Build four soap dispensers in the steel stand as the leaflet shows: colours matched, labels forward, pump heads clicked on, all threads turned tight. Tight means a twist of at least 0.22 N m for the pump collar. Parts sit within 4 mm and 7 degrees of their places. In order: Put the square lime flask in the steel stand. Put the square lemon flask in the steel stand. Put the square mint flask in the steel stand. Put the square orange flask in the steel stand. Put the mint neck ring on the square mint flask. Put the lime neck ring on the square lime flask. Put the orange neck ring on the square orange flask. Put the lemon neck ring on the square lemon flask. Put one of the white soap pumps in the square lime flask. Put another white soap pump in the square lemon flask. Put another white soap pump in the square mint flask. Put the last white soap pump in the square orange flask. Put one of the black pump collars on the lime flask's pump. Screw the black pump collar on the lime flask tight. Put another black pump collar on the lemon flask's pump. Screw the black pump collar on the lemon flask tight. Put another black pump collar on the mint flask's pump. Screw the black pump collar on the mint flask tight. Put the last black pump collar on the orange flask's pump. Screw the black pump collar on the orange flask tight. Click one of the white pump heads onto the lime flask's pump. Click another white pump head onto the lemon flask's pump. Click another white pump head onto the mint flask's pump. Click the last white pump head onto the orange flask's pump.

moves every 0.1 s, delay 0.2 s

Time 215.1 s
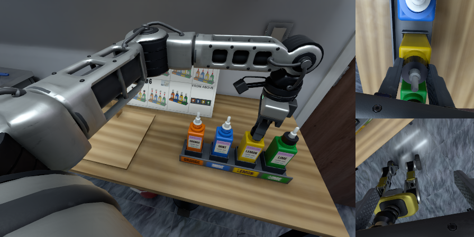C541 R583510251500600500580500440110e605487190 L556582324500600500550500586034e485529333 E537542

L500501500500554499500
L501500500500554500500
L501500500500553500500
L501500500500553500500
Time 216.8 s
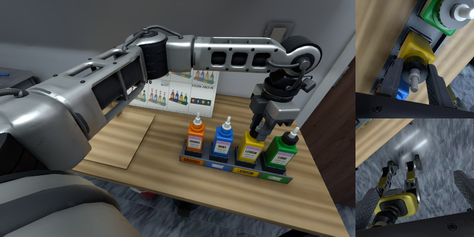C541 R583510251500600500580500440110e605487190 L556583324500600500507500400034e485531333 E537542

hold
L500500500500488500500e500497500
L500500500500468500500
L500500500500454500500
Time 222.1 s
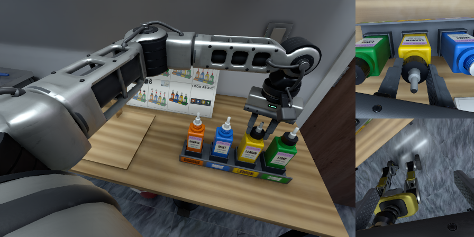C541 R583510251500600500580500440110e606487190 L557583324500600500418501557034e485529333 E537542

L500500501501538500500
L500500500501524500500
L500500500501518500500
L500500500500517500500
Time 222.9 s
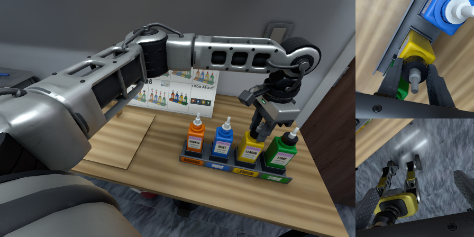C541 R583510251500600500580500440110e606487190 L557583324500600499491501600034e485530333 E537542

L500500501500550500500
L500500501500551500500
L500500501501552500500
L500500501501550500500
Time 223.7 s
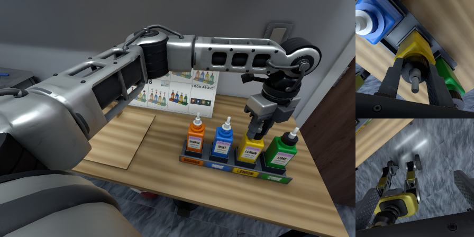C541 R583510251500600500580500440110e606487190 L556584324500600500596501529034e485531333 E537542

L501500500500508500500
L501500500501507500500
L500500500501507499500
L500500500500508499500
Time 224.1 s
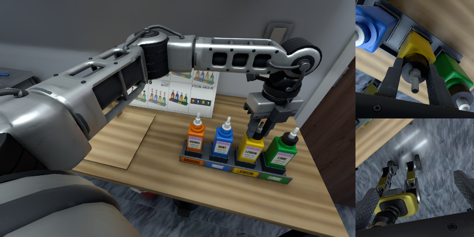C541 R583510251500600500580500440110e606487190 L557584324499600500599501513034e485531333 E537542

L500500501500514499500
L501500500500519500500
L501500500500522500500
L500500500500522500500
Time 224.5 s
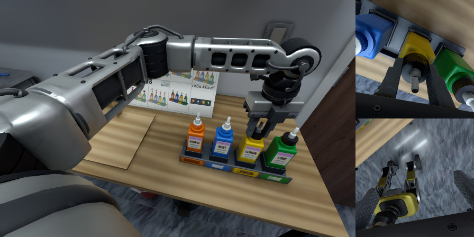C541 R583510251500600500580500440110e606487190 L556584325500600500600500495034e485531333 E537542

L500500500500516500500
L500500500500510500500
L500500500500508500500
L500500500500499500500
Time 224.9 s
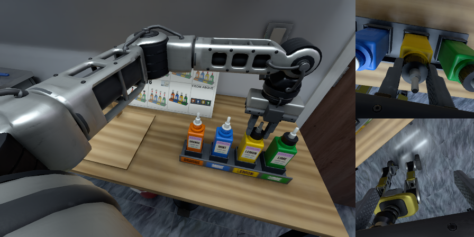C541 R583510251500600500580500440110e606487190 L557584325500600500595500468034e485531333 E537542

hold
hold
hold
hold
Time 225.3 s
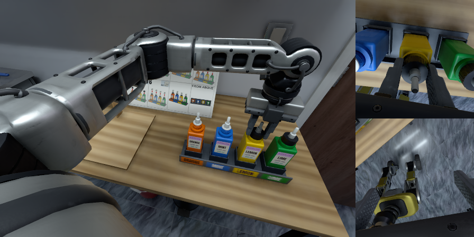C541 R583510251500600500580500440110e606487190 L557584325500600500595500468034e485531333 E537542

L500500500500510500500
L500500500500519500500
L500500500500523500500
L500500500500524500500
L500500500500524500500
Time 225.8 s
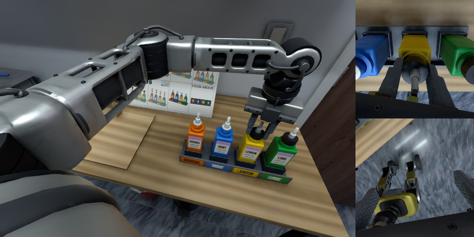C541 R583510251500600500580500440110e606487190 L557584325500600500588500452034e485531333 E537542

L500500500500523501500
L500500500500514501500
L500500500500505500500
hold
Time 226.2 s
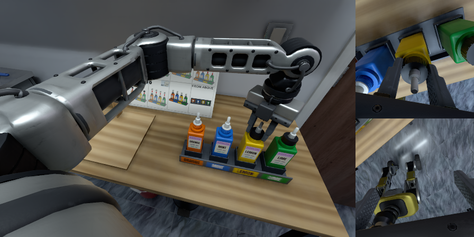C541 R583510251500600500580500440110e606487190 L557584325500600500567500426035e485531333 E537542

hold
L500500500500504500500
L500500500500507500500
L500500500500506500500
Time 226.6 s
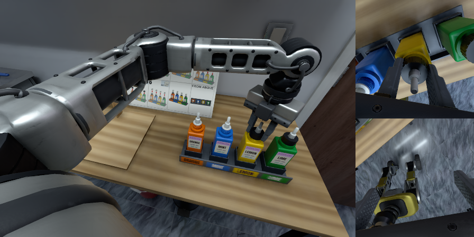C541 R583510251500600500580500440110e606487190 L557584325500600500566500424034e485531333 E537542

hold
hold
L499500500500500500513
hold
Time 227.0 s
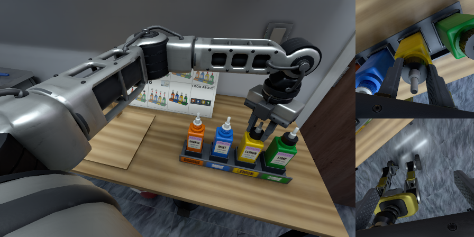C541 R583510251500600500580500440110e606487190 L557584325500600500560500420034e485531333 E537542

L500500500
hold
L500499500
L500494500
L500487500
L497475500500499500500
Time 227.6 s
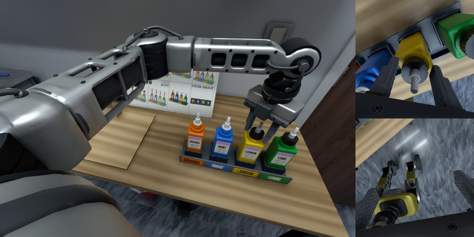C541 R583510251500600500580500440110e606487190 L556584325500600500560500420047e485531333 E537542

L492466502500498500500
L480467504500496500500
L469475506500493501500
L458486509500490501500
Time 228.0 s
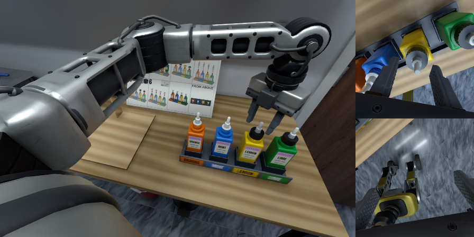C541 R583510251500600500580500440110e605487190 L555573325500600500562500421047e483526333 E537542

L451494510500488500500
L448498511500487500500
L447500511499487500500
L447501511499487500500
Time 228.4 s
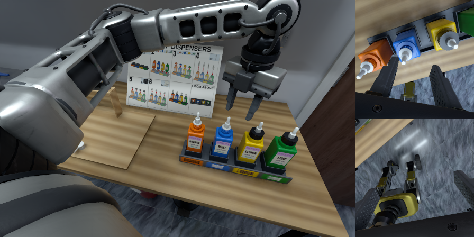C541 R583510251500600500580500440110e606487190 L537566328500600501572500431047e467524337 E537542

L447501511500488501500
L447503510500489501500e448503490
L448507510499490501500e447503485
L449511510499488501500
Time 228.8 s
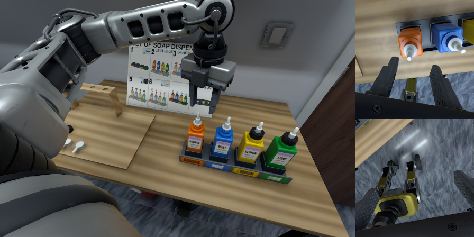C541 R583510251500600500580500440110e606487190 L514566333500600501584500446047e443526337 E537542

L451513510500486500500
L451514510500487500500
L450517510500488501500
L451517511500488501500
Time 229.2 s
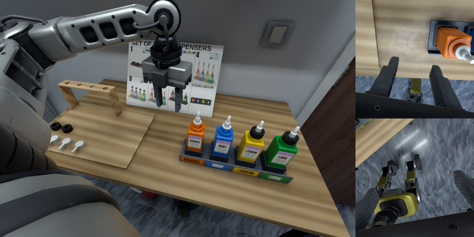C542 R583509251500600500580500440110e605487190 L491569337500600500593500463047e420528328 E537542

L451517510500488500500
L450518510500488500500
L449518510500488501500
L450517510500488501500
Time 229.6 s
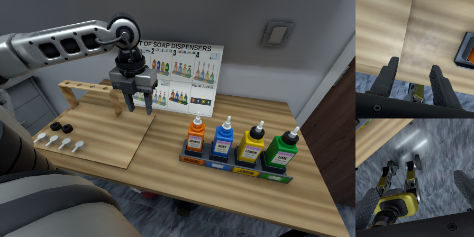C541 R583509251500600500580500440110e605487190 L469577342500600500598500481047e403531314 E537542

L451517510500488500500
L450517510500488500500
L450517510500489501500
L450517510500489501500
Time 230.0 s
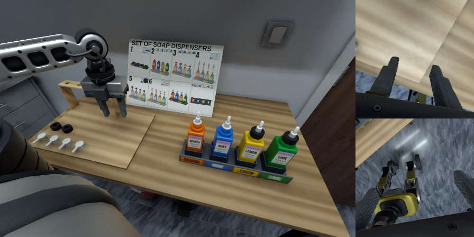C541 R583509251500600500580500440110e605487190 L449584346500600500600500497047e392532299 E537542

L451518510500488500500e492501482
L451517510501488500500e493503485
L450517511501488500500e496501489
L450518511500488500500e497500494
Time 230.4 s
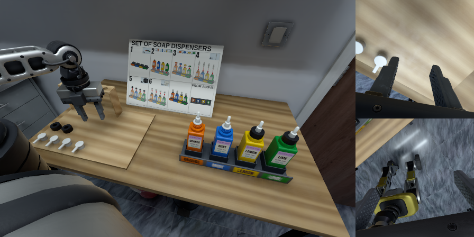C541 R583510251500600500580500440110e605487190 L424593350500600499599500517047e387531289 E537542

L451517510500488501500e499501498
L455515509501489501500e500501501
L461513508500491501500e500501503
L473509506500494500500
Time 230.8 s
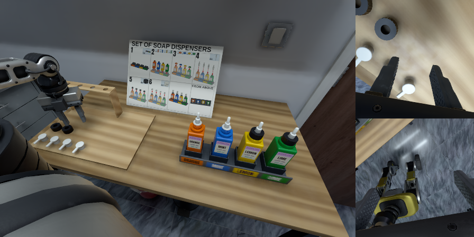C541 R583510251500600500580500440110e606487190 L405601354501600499594500533047e386532286 E537542

L485506504500496500500
L493503502
hold
hold
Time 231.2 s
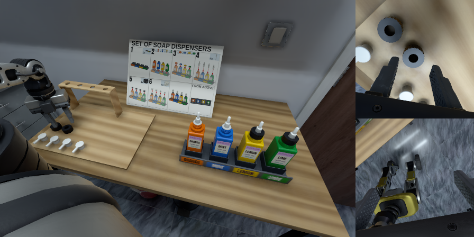C541 R583510251500600500580500440110e606487190 L389606357500600500590500545047e387532288 E537542

hold
L500504500
L500509500
L500514500501500500500
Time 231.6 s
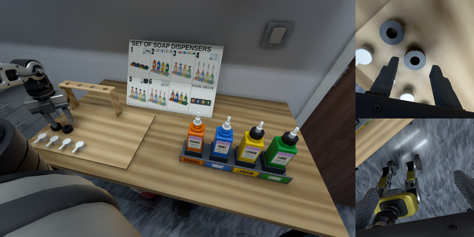C541 R583510251500600500580500440110e605487190 L389606358500600500589500545047e387532288 E537542

L500517500
L500515500
L500511500
L500506500
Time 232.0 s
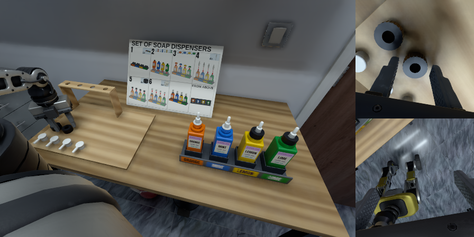C541 R583510251500600500580500440110e606487190 L389612358500600500589500545047e388533290 E537542

hold
hold
L500500500500500500475
hold
hold
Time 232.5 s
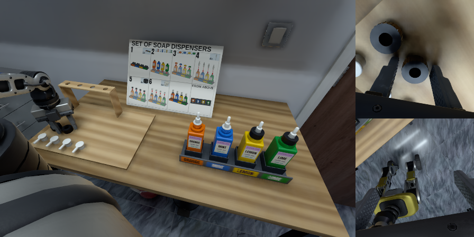C541 R583510251500600500580500440110e605487190 L389615358500600500589500545047e388533291 E537542

hold
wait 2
L501494500
L502488499500499500500
L508482498500498500500
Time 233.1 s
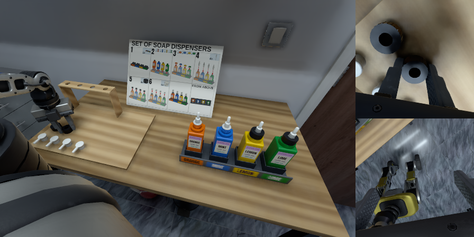C541 R583510251500600500580500440110e605487190 L389615358500600500589500545034e388533291 E537542

L518479497500496500500e496499492
L531480494500491500500e497501492
L542482492500488500500e498500495
L548483491499487500500e499500500
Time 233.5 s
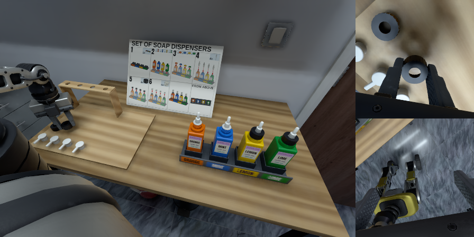C541 R583510251500600500580500440110e606487190 L393607357500600501588500548034e387532288 E537542

L549482490499486499500
L549482490500486499500
L549483490500486500500
L550483490499487500500
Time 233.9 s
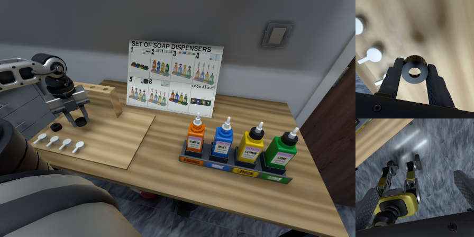C541 R583510251500600500580500440110e606487190 L413599353500600500577500564034e387532287 E537542

L550482490499487499500
L549482490500486499500
L549482491500486500500
L549483491500486500500
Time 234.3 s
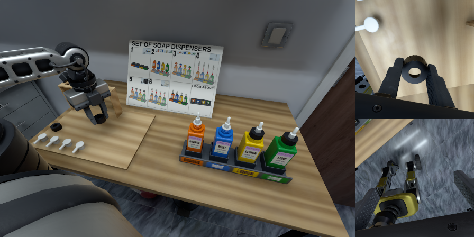C541 R583510251500600500580500440110e606487190 L432592349500600500564500577034e389531293 E537542

L549483490500486500500
L549482490500487499500
L549482491500487499500
L549482491500486500500
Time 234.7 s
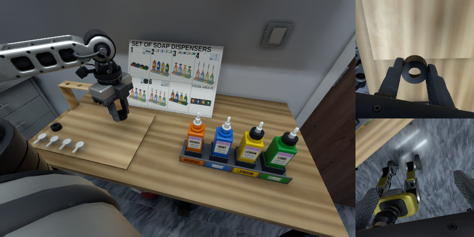C541 R583510251500600500580500440110e606487190 L457584344499600500544500590034e396532306 E537542

Re500500499 L550482490500486500500e536494534
L550482490500486500500
L549482491500486500500
L547484491500485499500
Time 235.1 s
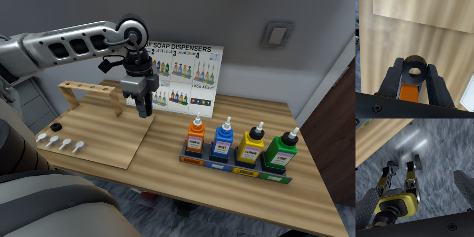C541 R583510251500600500580500440110e605487190 L479575340500600500525500597034e410531321 E537542

L546486491500485499500
L546489491500486500500
L548492491500487500500e547488513
L550496490500488499500e547491510
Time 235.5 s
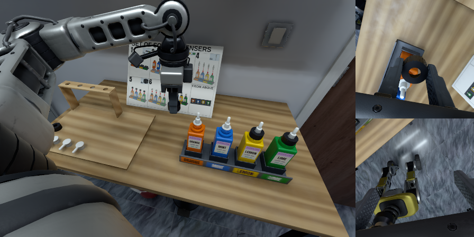C541 R583510251500600500580500440110e605487190 L500568336500600500503500600034e430527333 E537542

L550500490500488499500e547496507
L546503490500488499500e545496503
L540504492501490500500
L529503495501493500500
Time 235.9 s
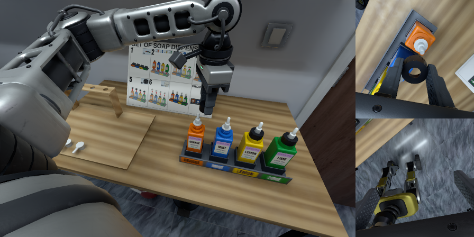C541 R583510251500600500580500440110e606487190 L522566332500600500483500599034e451524338 E537542

L517502497500495499500
L507501498
hold
L500500500
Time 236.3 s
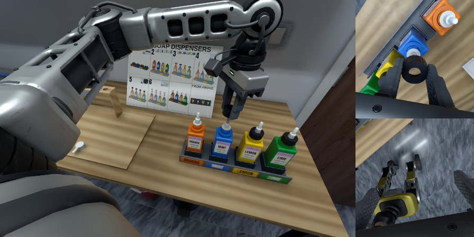C541 R583510251500600500580500440110e605487190 L535567329500600500471500596034e464523337 E537542

hold
L500501500
L499505500
L499509500
L500512500
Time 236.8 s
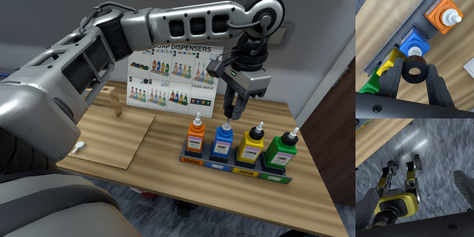C541 R583510251500600500580500440110e605487190 L536568329500600500471500596034e465523337 E537542

L500514500
L500514501
L500514501
L500514500
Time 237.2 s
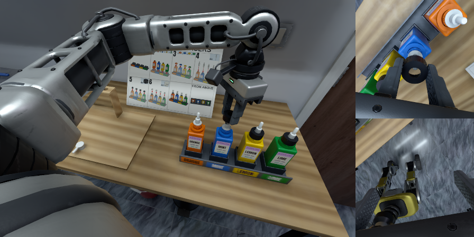C541 R583510251500600500580500440110e606487190 L536572329500600500471500596034e464525338 E537542

L500514500
L500512500
L500510500
L500505500
